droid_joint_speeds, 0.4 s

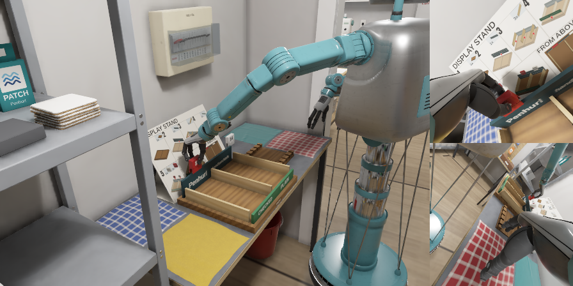R joints 33 17 -63 104 53 -68 -42, 310 46 133, 14 3 -99, -24 97 0, 96, tips 15 -12 123, 21 106 124, 4 106 125. L joints 65 93 -115 65 164 -8 -53, 288 744 149, 3 4 -100, -86 -51 -5, 15, tips 15 -30 125, 21 -58 126, 4 -61 125. Torso joints 441. Base. Camera -731 1231 742, 79 -45 -42, -51 -86 -4

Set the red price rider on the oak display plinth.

[0.00, 0.00, 0.00, 0.00, 0.00, 0.00, 0.00, 0.00, 0.000, 0.000, 0.000, 0.000, 0.000, 0.000, 0.000, 0.000, 0.000, 0.26, -0.03, -0.24, -0.10, 0.10, -0.15, -0.21, 1.00, 0.000, 0.000, 0.000, 0.000, 0.000, 0.000, 0.000, 0.000, 0.000, 0.000, 0.000, 0.000, 0.000]
